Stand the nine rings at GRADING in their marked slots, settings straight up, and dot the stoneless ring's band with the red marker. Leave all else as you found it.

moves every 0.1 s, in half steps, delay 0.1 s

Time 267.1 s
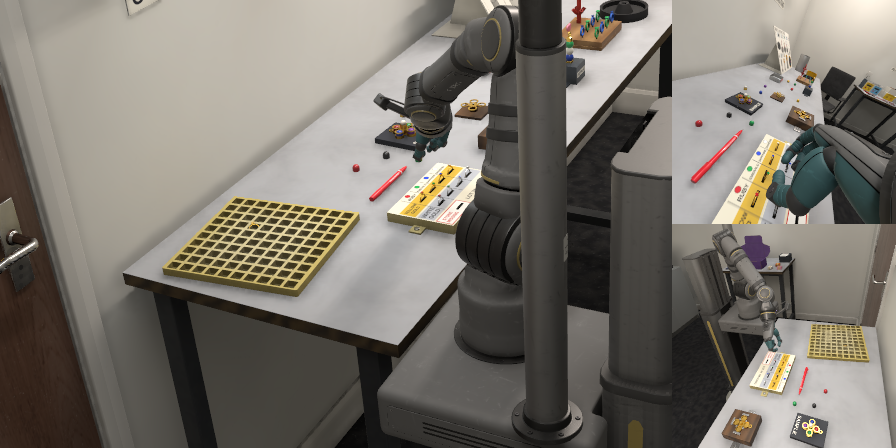C530 R512725686470593521561502579005t515527590i515552592m505536562e543640595

hold
hold
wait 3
B499503500
B498511500
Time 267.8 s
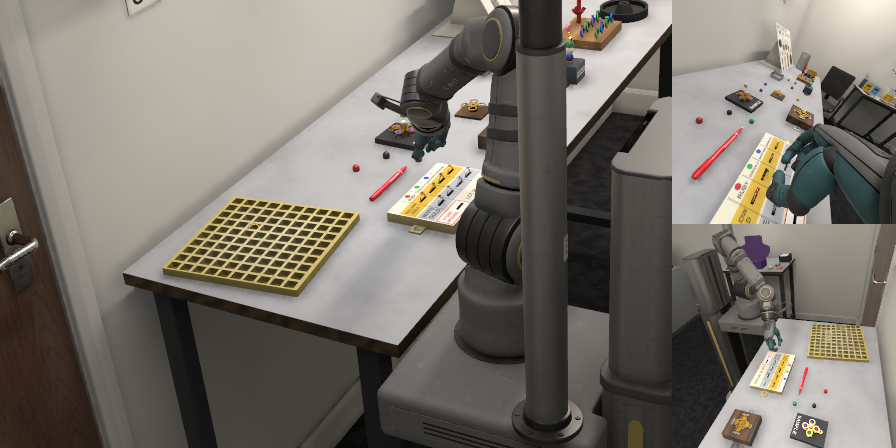C530 R512724686471594520561502579005t515527590i515552592m505536562e543640595

B495524500
B493537499
B490548499
B488557499
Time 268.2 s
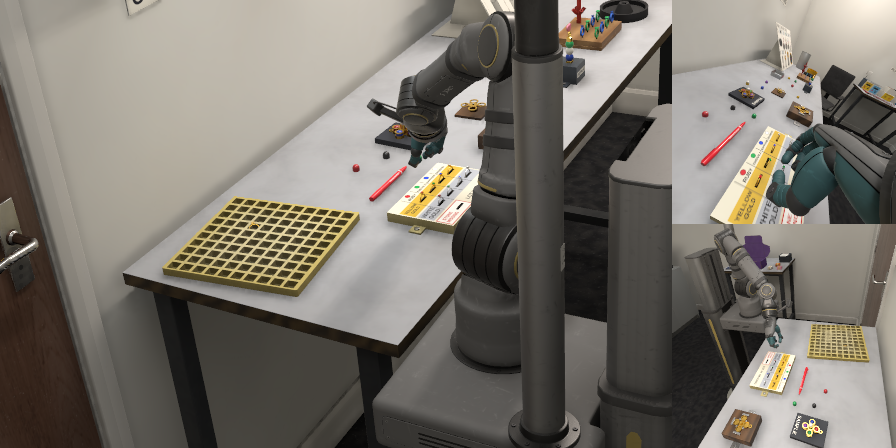C530 R510725679471594520561503579005t515527590i515552592m505536562e540640587

B487564499
B487567499
B486568499
B486566499
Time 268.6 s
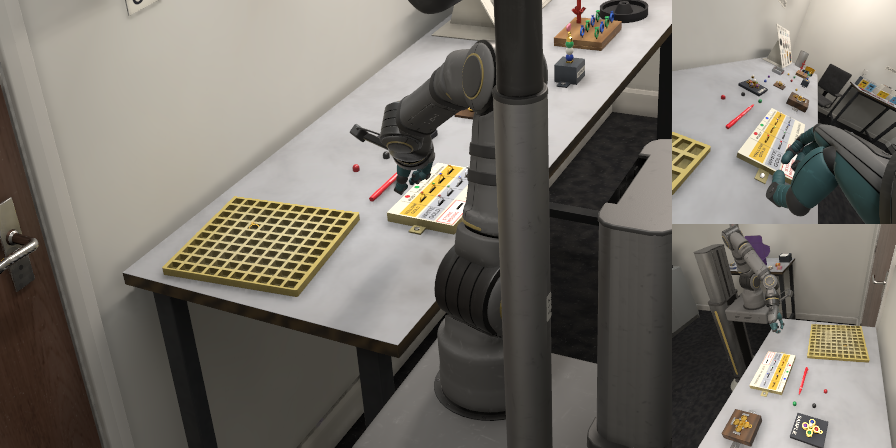C530 R502724655471594520562503579005t515527590i515552592m505536562e532640564

B488561498
B490553499
R499502504 B491544499
B493532500
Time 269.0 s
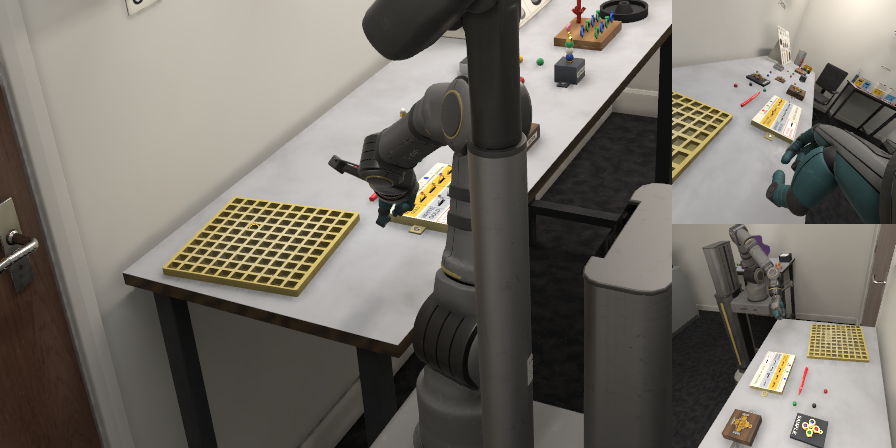C530 R494724630471593520562502578005t515527590i515552592m505536562e524640540

B496519499
B501507500
B509502500
B520501500
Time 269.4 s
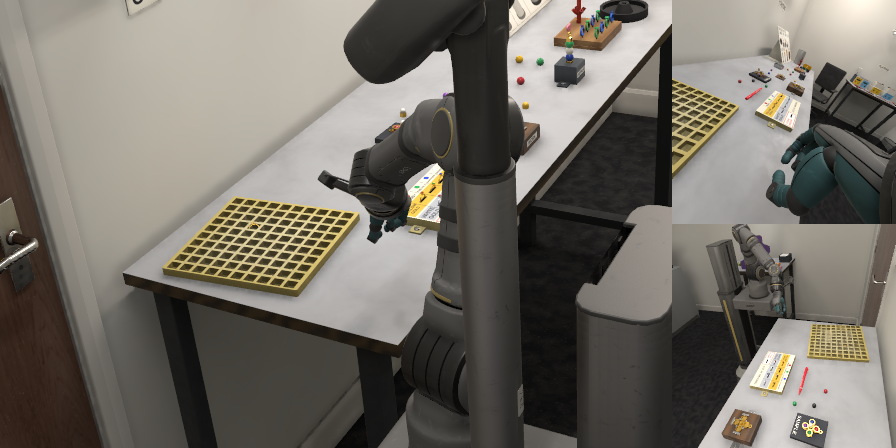C530 R491724622471593520562502578005t515527590i515552592m505536562e521640531

B533503499
B544504498
B554505498
B561506498
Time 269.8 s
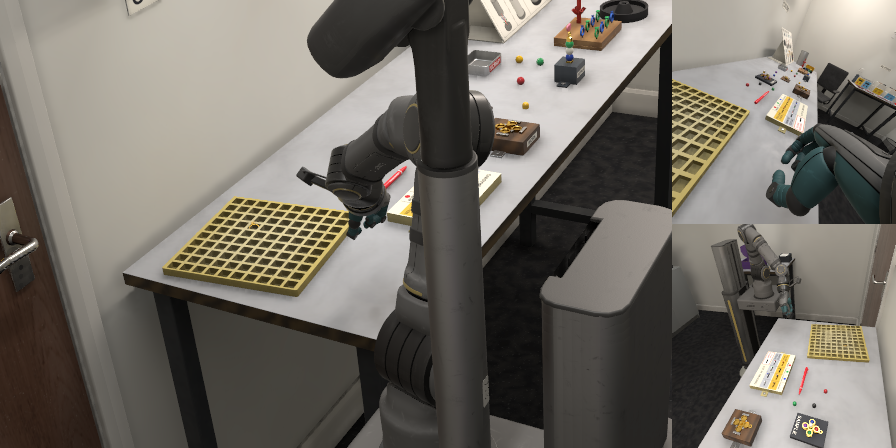C530 R481724627471593520562503578005t515527590i515552592m505536562e511640536

B567507498
B570507498
B571506498
B568506497
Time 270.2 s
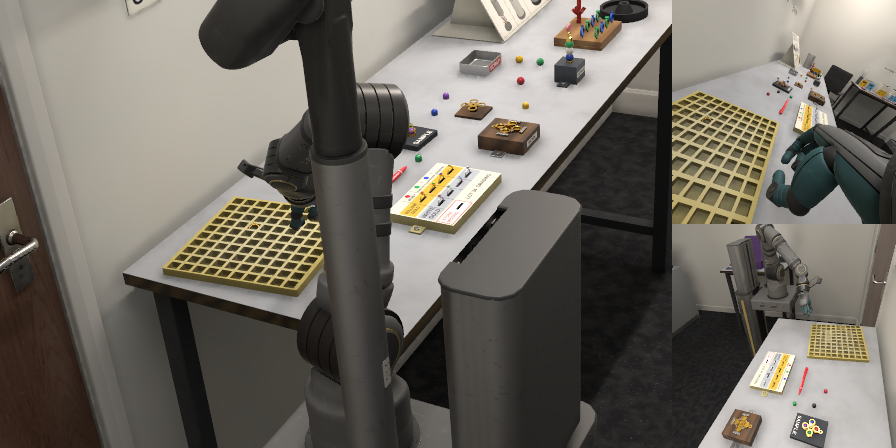C530 R458724638471594520563502578005t515527590i515552592m505536562e487640547

B564506497
B557506498
B549505499
B539503499
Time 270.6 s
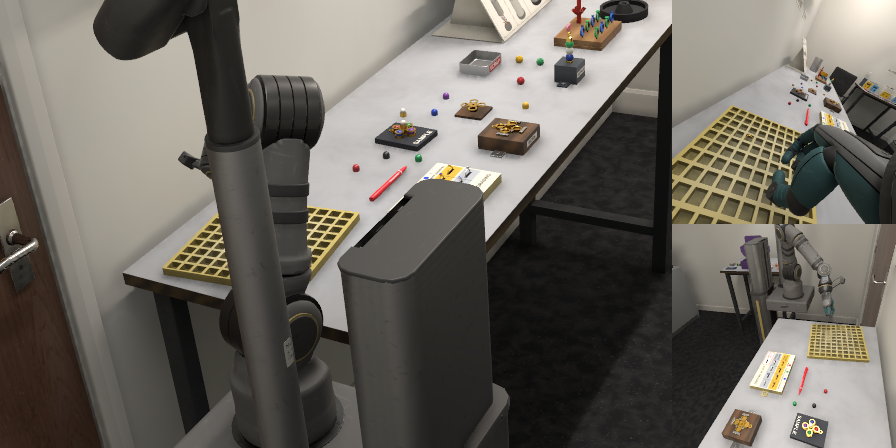C530 R435725650471594520563502577005t515527590i515552592m505536562e464640558

B527502499
B515501499
hold
hold
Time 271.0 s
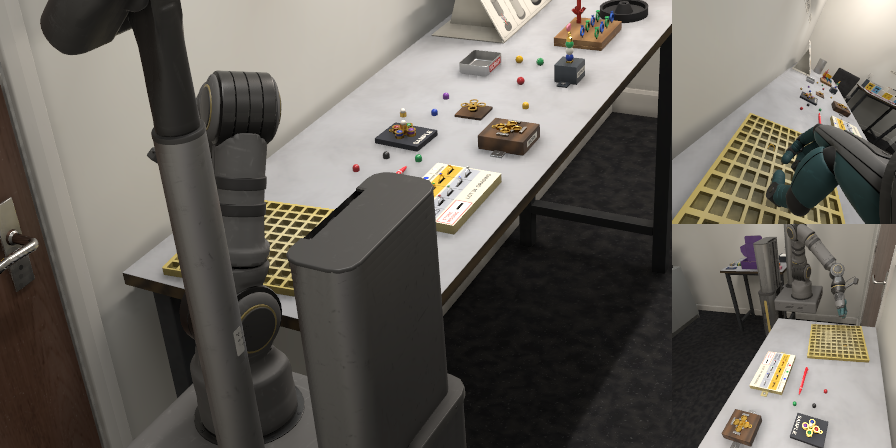C530 R424725656471594520563502577005t515527590i515552592m505536562e453640564

hold
hold
hold
hold
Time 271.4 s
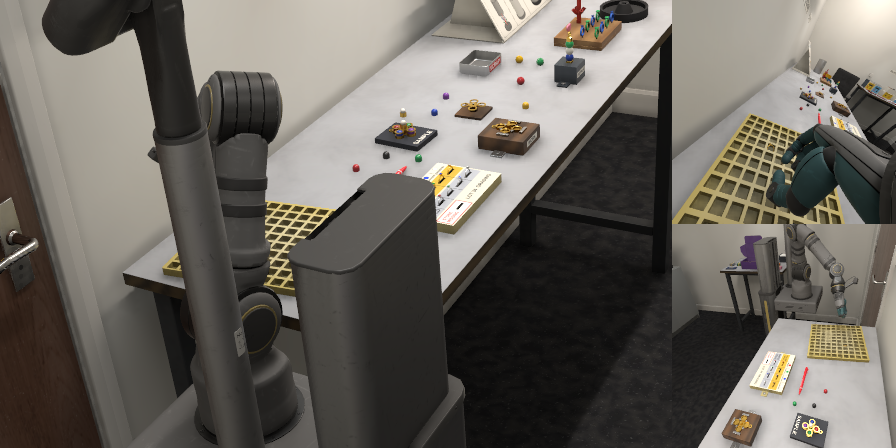C530 R425725655471594521563503577005t515527590i515552592m505536562e453640564

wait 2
R506510519495512495500t500499500i500501500
R513520539489524489500
R519532558482536482500
R522540568479542478500
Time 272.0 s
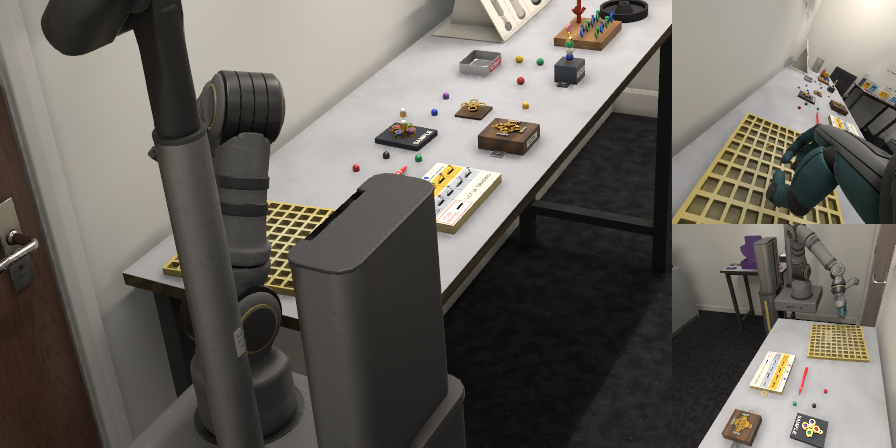C530 R425725657474594520567503575005t515527590i515553592m505536562e454641567

R525544571477544477500
R525546571477544477500
R525548573477544475500
R525550570479544476500
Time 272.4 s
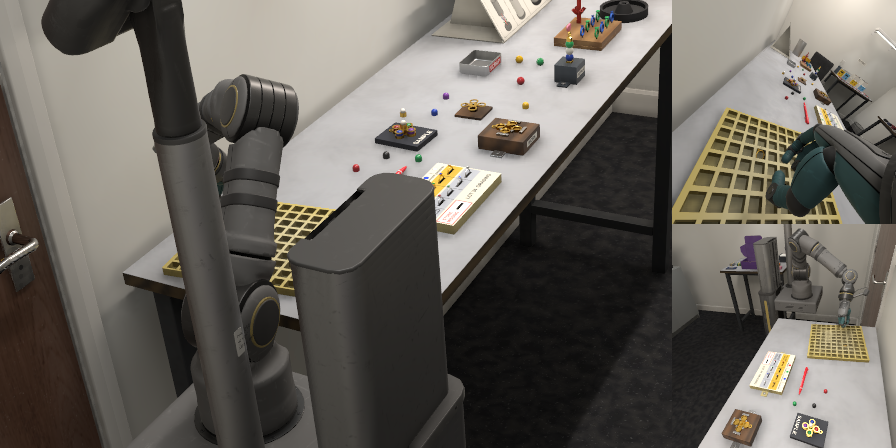C530 R429731668487598514581502558006t515526590i515553592m505536563e455652585

R522554562481540478500
R518556550484534482500
R512544533490522487500
hold
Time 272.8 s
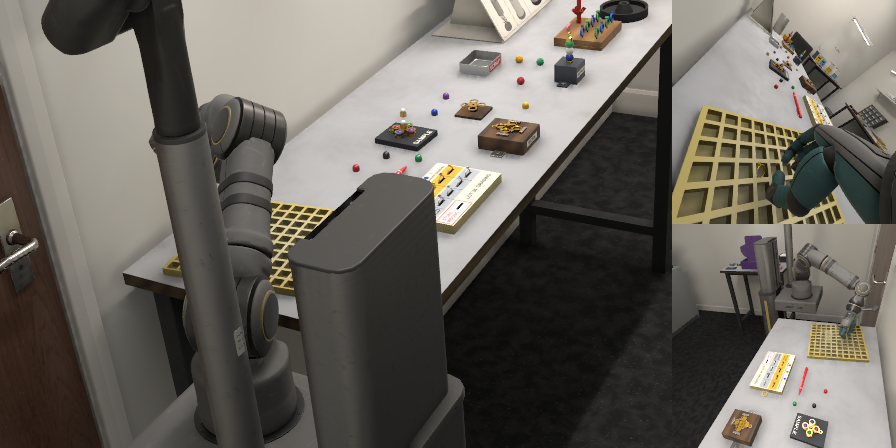C530 R433739677501600504592498540006t515526590i515553592m505536563e448667599

R503510508
R500502502500502498500
R500500502
hold
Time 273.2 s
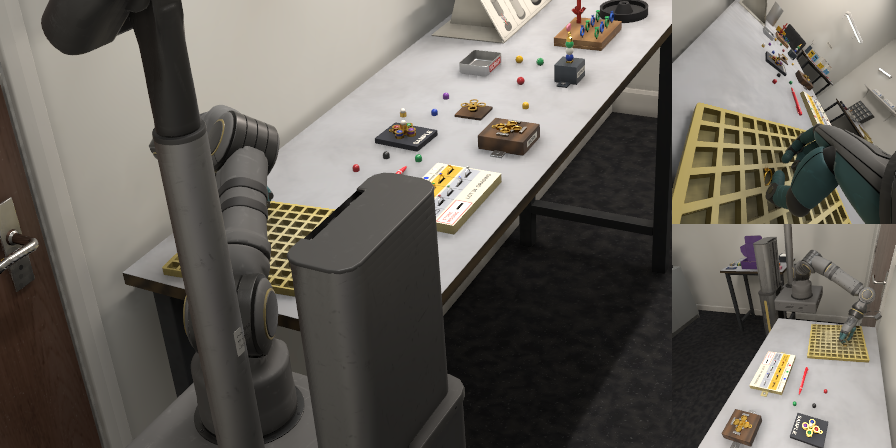C530 R434743679504600501594496535006t515526590i515553592m505536563e445672602

hold
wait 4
R497506504
R495514509
R495522511
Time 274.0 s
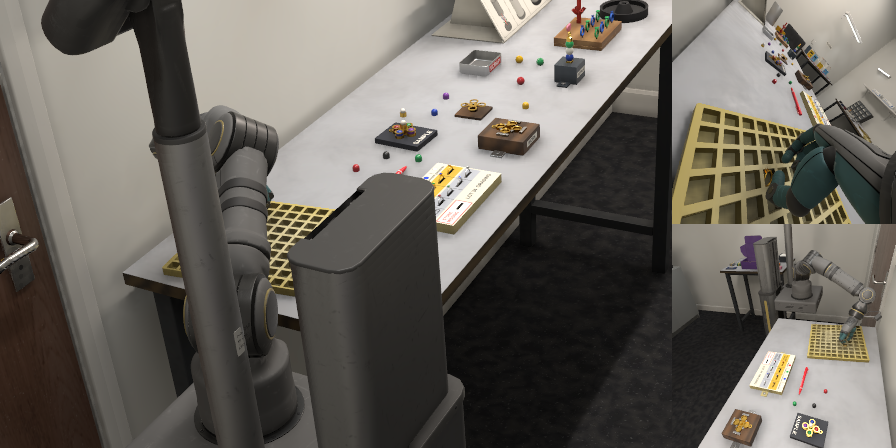C530 R434743679504600501594495534006t515526590i515553592m505536563e445672602

R495526509
R497522506
R498518502
hold
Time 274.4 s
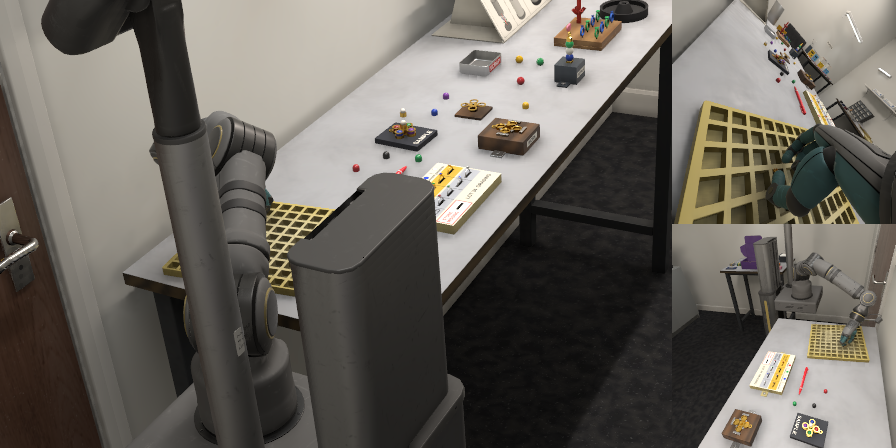C530 R434746681504600501594496534006t515526590i515553592m505536563e444675604

hold
hold
hold
hold
R498500500
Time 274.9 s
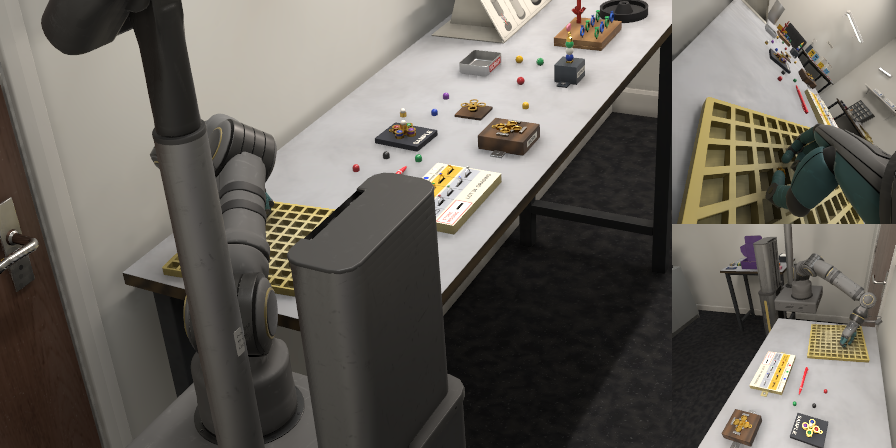C530 R433748681504600501594495534006t515526590i515553592m505536563e444676604

hold
R498502500
hold
R500504500
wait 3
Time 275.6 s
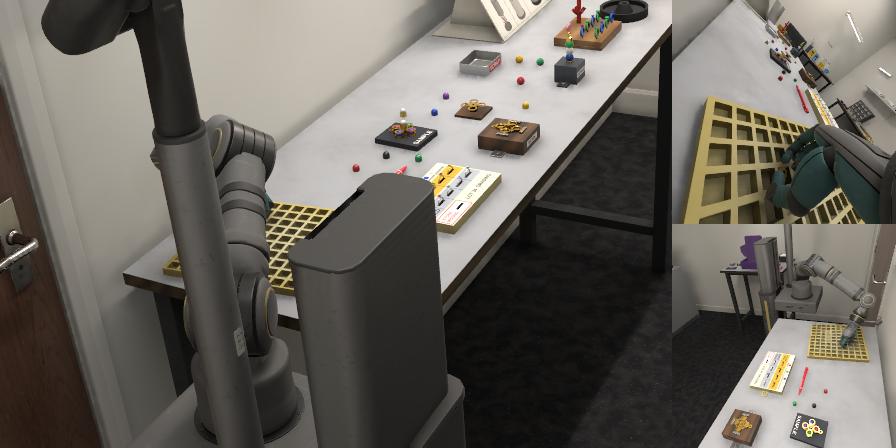C530 R433748681504600501594495534006t515526590i515553592m505536563e444676604

Rt500503500i500497500
Rt500505500i500495500
R500502500
Ri501495500
R498502500t500502500i501495500
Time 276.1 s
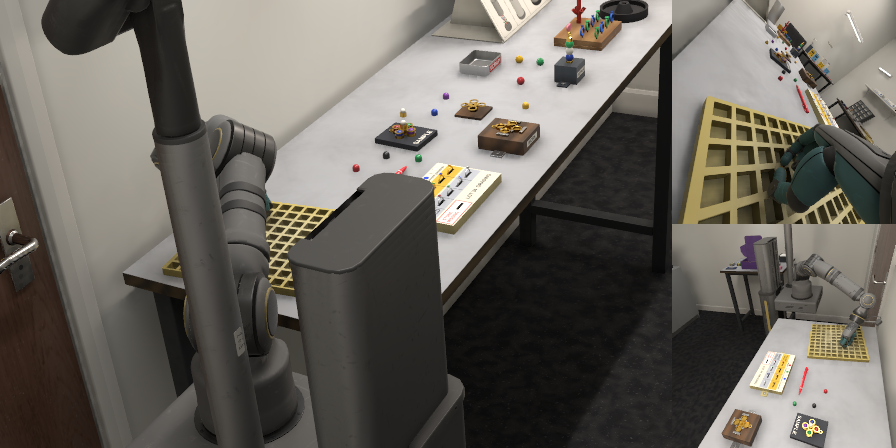C530 R434748681504600501594495534000t515530590i515549591m505536563e444676604

Rt500502500i501495500
Rt500503500i500496500
Rt500500499i500499499
Rt500502498i500497498m500500498
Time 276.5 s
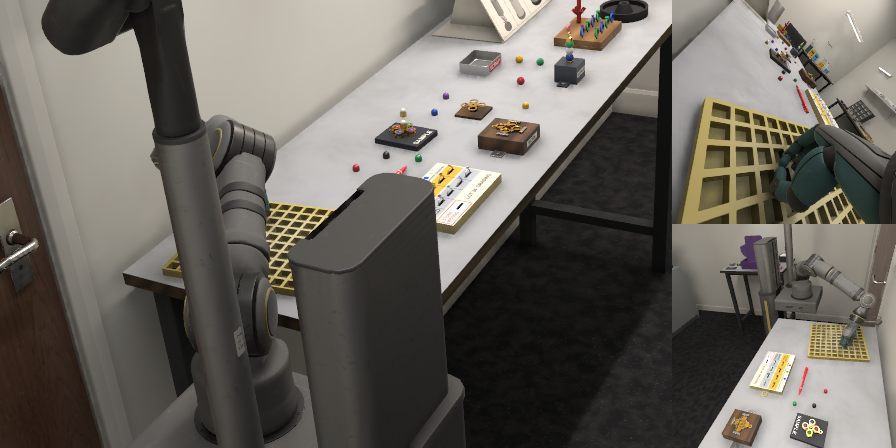C530 R434748681504600502594495534000t515531591i516545592m505536563e444676604

Rm500500497
Rt501504499
R500500500m500500497
Rm500500497
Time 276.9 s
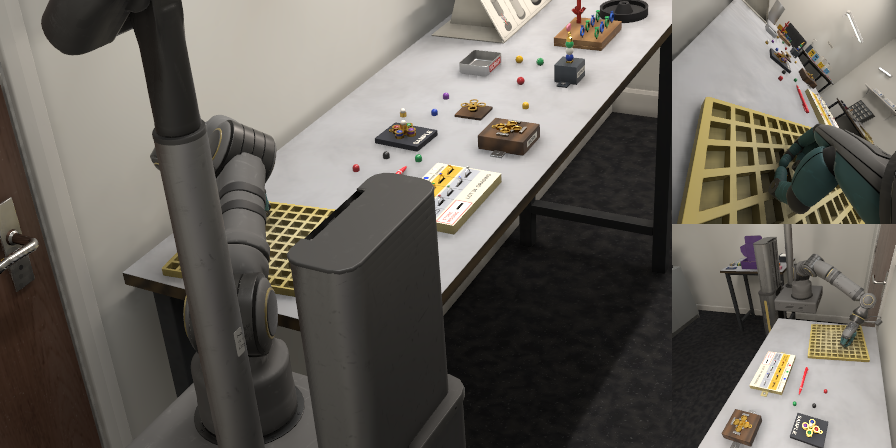C530 R433748681504600501594495534000t515532590i516545591m506536560e444676604

Rt500503499
Ri501496498m500500497
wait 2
R500498500m500501498
R500496500
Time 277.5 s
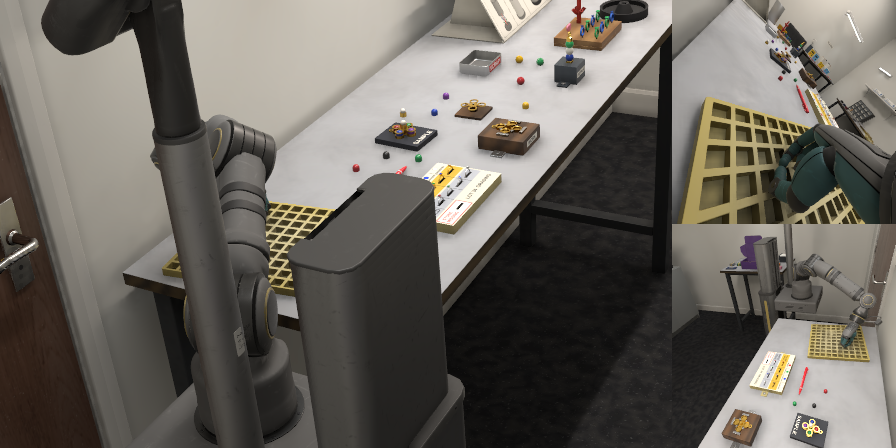C530 R434748681504600501594495534000t515532590i516545592m506536555e444676604

R500492500
R498488500
R498482500
R498478500
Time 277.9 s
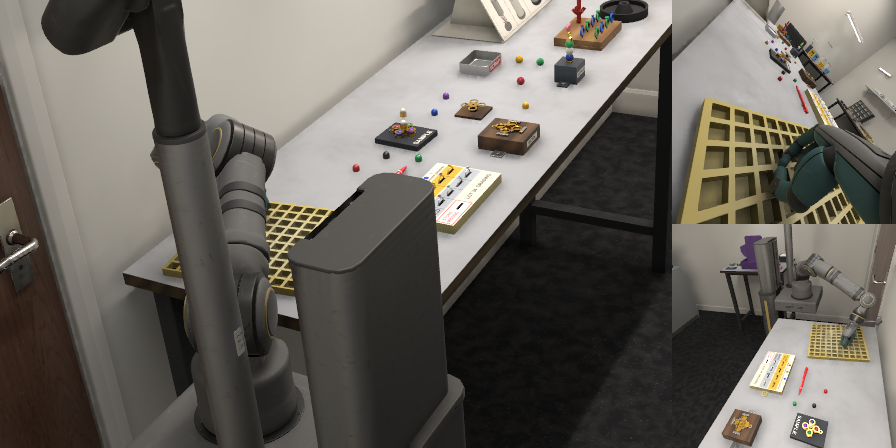C530 R434747681504600501594496534000t515532590i516545592m506537554e444676604

R500474500
R500474500
R500480500
hold
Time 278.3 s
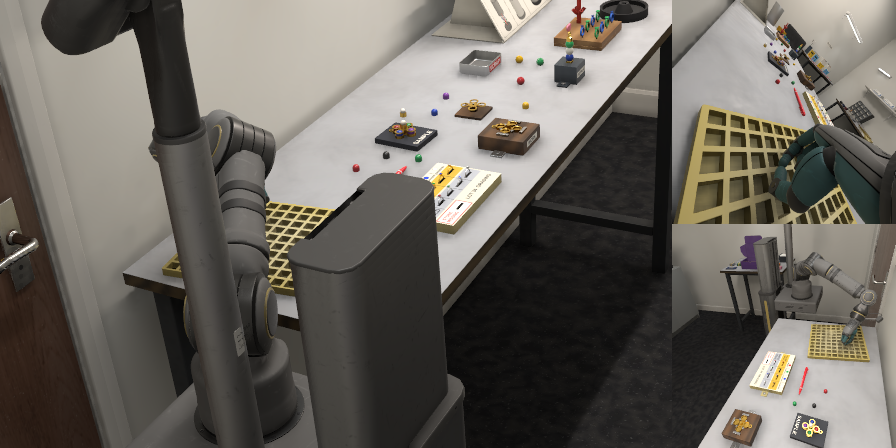C530 R433744681504600501594495535000t515532590i516545592m506537554e444674603

hold
hold
hold
R500494500
R500490500
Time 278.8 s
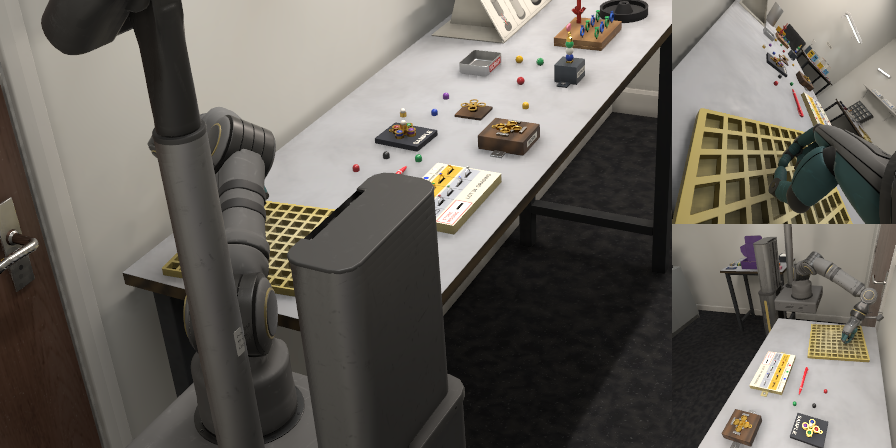C530 R433743681504600501594495534000t515532590i516545592m506537554e444674603

R500486500
R500484500
R498480500
R500472498
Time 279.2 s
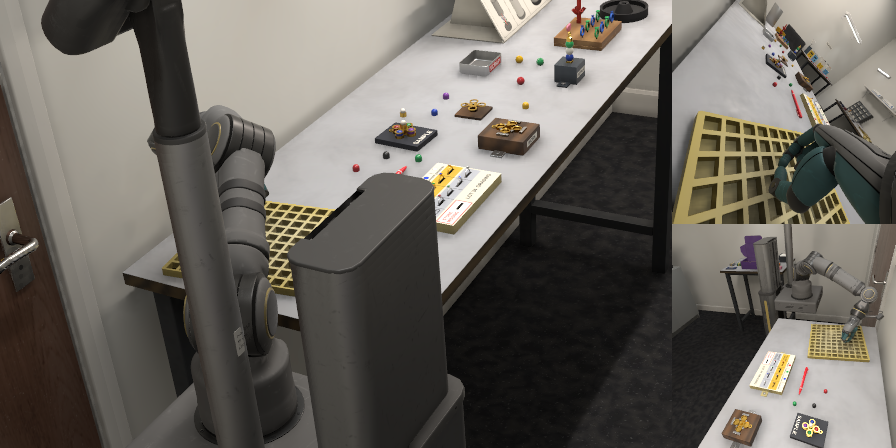C530 R434741681504600501594495534000t515532590i516545592m506537554e444673603

R500450496500496500500
R505432489500492500500
R513430476500480502500
R523446461500470500500
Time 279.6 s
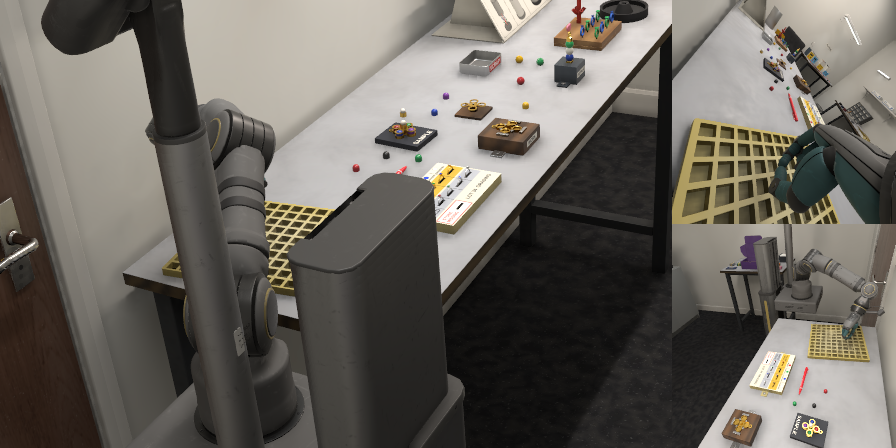C530 R434735681504600502593496536000t515532590i516545592m506537554e444670601

R530468450500460500500
R532486448500460500500
R523496459500468500500
hold
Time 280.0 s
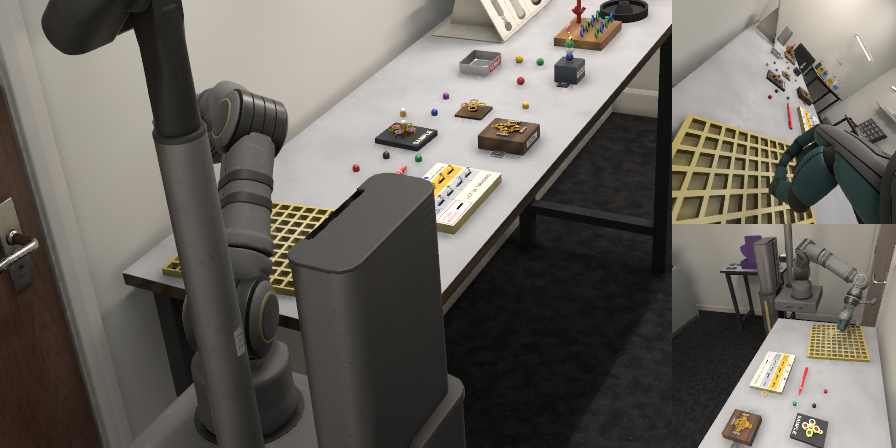C530 R437728675504600503586496551000t515532590i516545592m506537554e451659593

hold
hold
hold
hold
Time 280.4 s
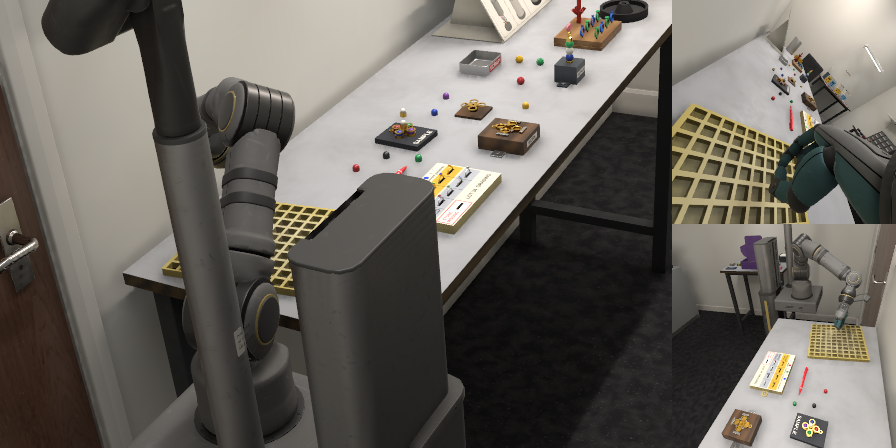C530 R439728672503600503581496558000t515532590i516545592m506537554e454655589

R500500500
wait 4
B494500500
B483500500
B470501500
B459501500
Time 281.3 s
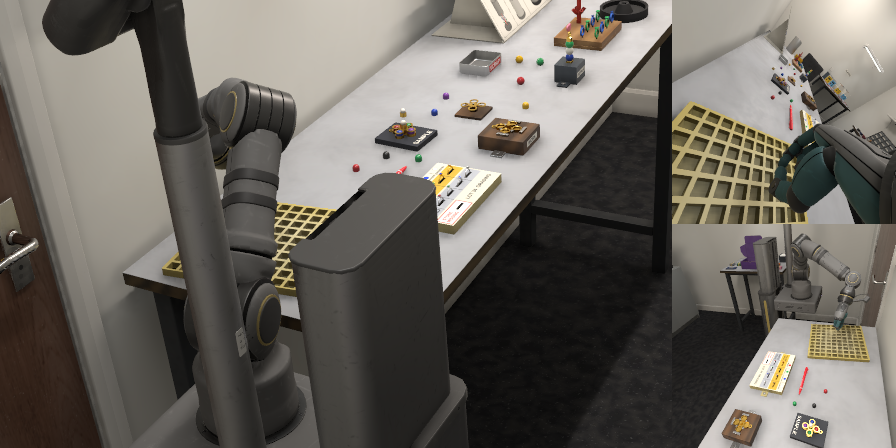C530 R441729671504600503581496558000t515532590i516545592m506537554e456655587

B449501500
B440501500
B434501500
B431501501
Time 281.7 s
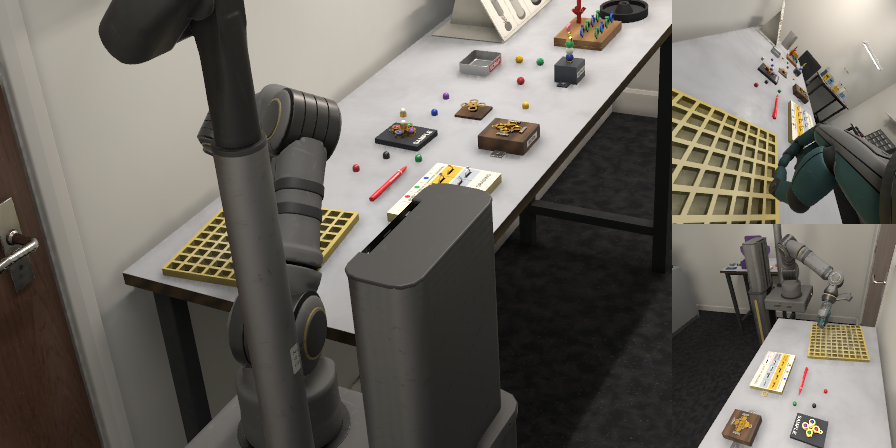C530 R458729660503600503581496558000t515532590i516545592m506537554e472655577

B430501501
B430502500
B434502500
B440501500
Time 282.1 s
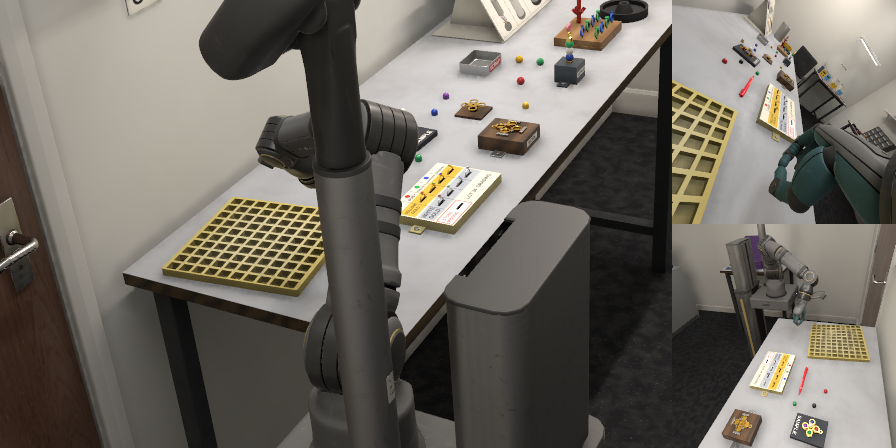C530 R481729645503600503581496558000t515532590i516545592m506537554e496655562

B448501500
B458501500
B469501500
B482500500
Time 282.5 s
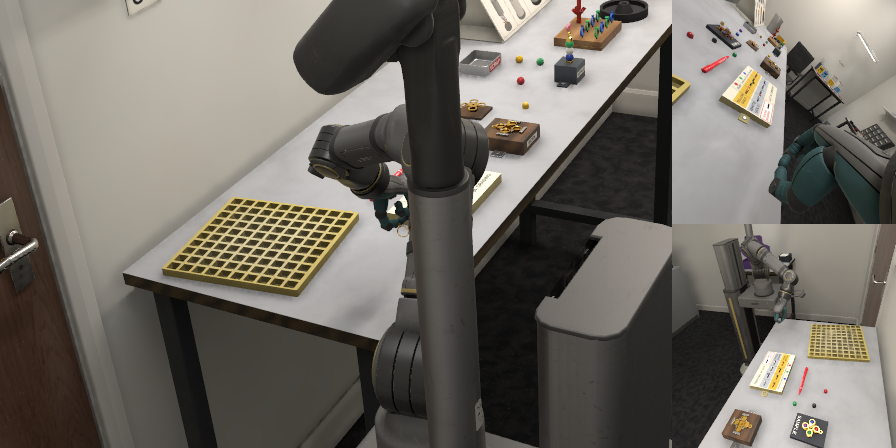C530 R500728633503600503581496558000t515532590i516545592m506537554e514655550

B493498500
B498492500
B498482500
B495471500
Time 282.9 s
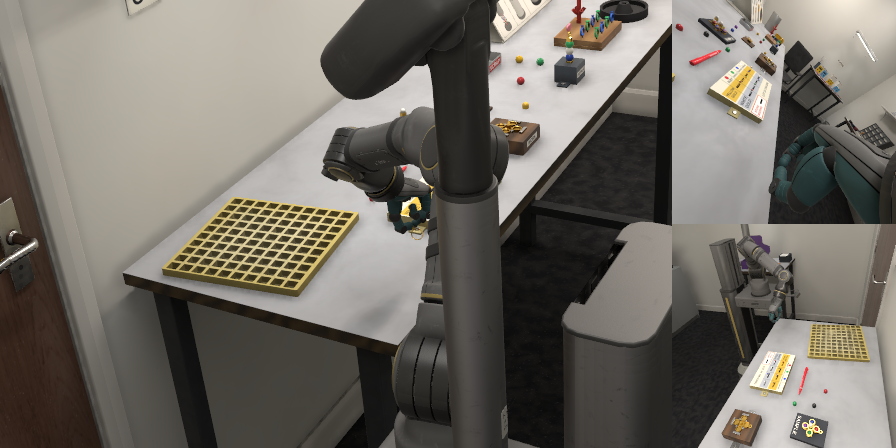C530 R504728631503600503581495558000t515532590i516545592m506537554e519655549

B493460501
B492450501
B491442500
Rt501502500i501496497 B490436500
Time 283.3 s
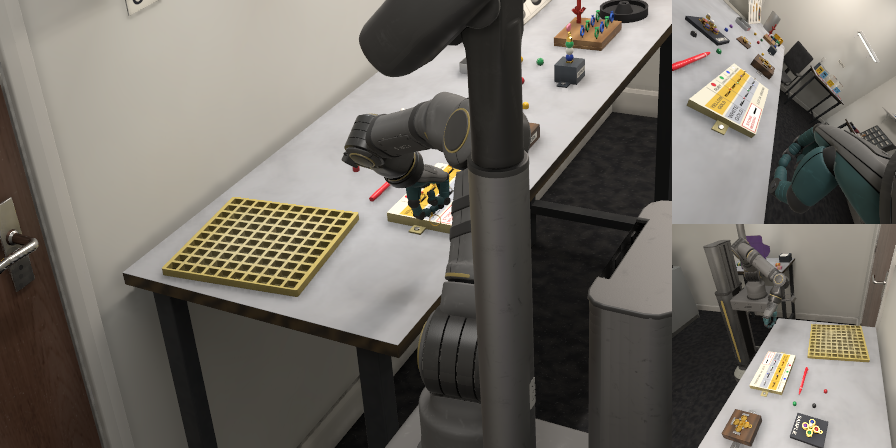C530 R513728642503600503581495558000t515532590i516545592m506537554e528655560

B489432501
R500500500 B488429501
B488428500
B488429500
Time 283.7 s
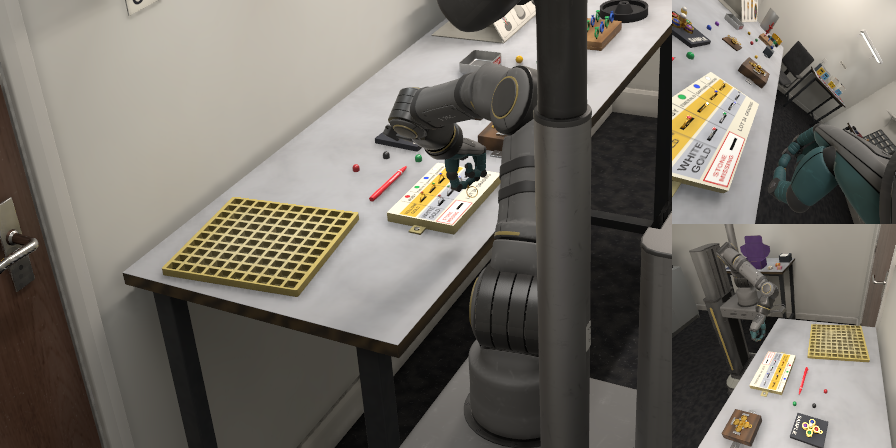C530 R531729663503600503581496558000t515531591i517544591m506537554e546655580

Rt500503499i500496498 B489433501
B490438501
B491444500
B492452500
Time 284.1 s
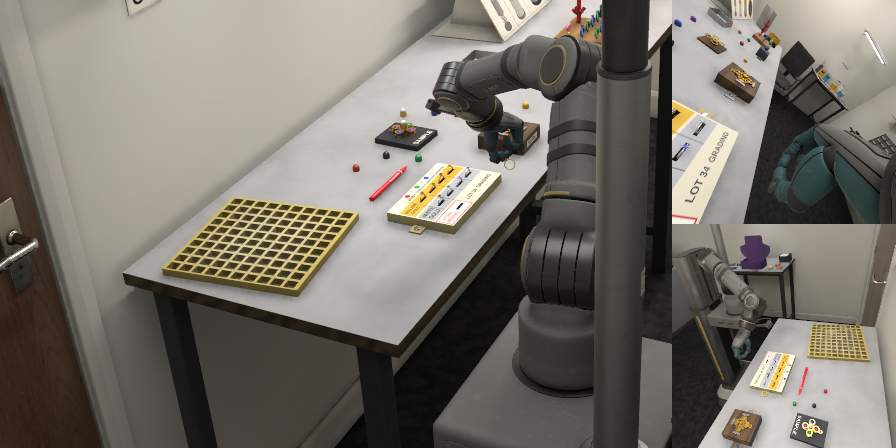C530 R549729684503600503581496558000t515531591i516544591m506537554e564655601

B494462500
B496473500
B498484500
hold
